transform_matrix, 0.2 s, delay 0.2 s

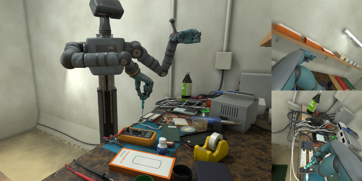R 351 162 121, -7 1 -100, -30 95 3, 2, tips 14 37 124, 24 55 126, 6 53 125, -10 41 60, -22 40 55. L 322 388 411, 79 -56 -24, -61 -76 -23, 96, tips 15 12 123, 21 -106 124, 4 -106 125, -13 -107 122, -28 -104 102. Camera 1174 -46 342, -96 20 -22, 20 98 -1
right matrix: -0.951 -0.301 -0.068 0.351 -0.303 0.953 0.013 0.162 0.061 0.033 -0.998 0.121; gripper: 0.002; thumb: 0.014 0.037 0.124; index: 0.024 0.055 0.126; middle: 0.006 0.053 0.125; ring: -0.010 0.041 0.060; little: -0.022 0.040 0.055
left matrix: 0.056 -0.612 0.789 0.322 -0.329 -0.757 -0.565 0.388 0.943 -0.228 -0.244 0.411; gripper: 0.096; thumb: 0.015 0.012 0.123; index: 0.021 -0.106 0.124; middle: 0.004 -0.106 0.125; ring: -0.013 -0.107 0.122; little: -0.028 -0.104 0.102

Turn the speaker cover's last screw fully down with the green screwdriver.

right matrix: -0.951 -0.301 -0.068 0.350 -0.302 0.953 0.014 0.162 0.061 0.033 -0.998 0.128; gripper: 0.000; thumb: 0.014 0.041 0.123; index: 0.024 0.051 0.125; middle: 0.006 0.051 0.124; little: -0.021 0.040 0.055
left matrix: 0.055 -0.612 0.789 0.322 -0.328 -0.757 -0.564 0.388 0.943 -0.228 -0.243 0.411
